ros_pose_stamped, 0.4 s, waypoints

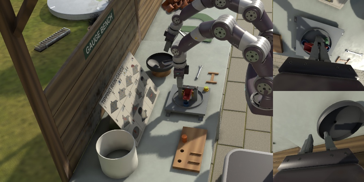R 616 -262 125, 33 -5 -94, 15 99 0, 39. L 477 65 123, 0 0 -100, 8 -100 0, 9. Base. Camera 173 1443 1274, 29 -71 -64, -95 -29 -11
right_pose: {position: {x: 0.6165, y: -0.2622, z: 0.1248}, orientation: {x: 0.074, y: 0.983, z: -0.011, w: 0.170}}
right_gripper: {position: 0.0388}
left_pose: {position: {x: 0.4768, y: 0.0651, z: 0.1226}, orientation: {x: 0.999, y: 0.042, z: 0.000, w: 0.001}}
left_gripper: {position: 0.0092}
base: {forward: 0.0000, left: 0.0000, turn_left: 0.000}

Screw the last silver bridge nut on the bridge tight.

right_pose: {position: {x: 0.6164, y: -0.2619, z: 0.1249}, orientation: {x: 0.074, y: 0.983, z: -0.012, w: 0.170}}
left_pose: {position: {x: 0.4766, y: 0.0658, z: 0.1222}, orientation: {x: 0.931, y: 0.365, z: -0.001, w: 0.001}}
left_gripper: {position: 0.0242}
base: {forward: 0.0001, left: 0.0000, turn_left: 0.000}
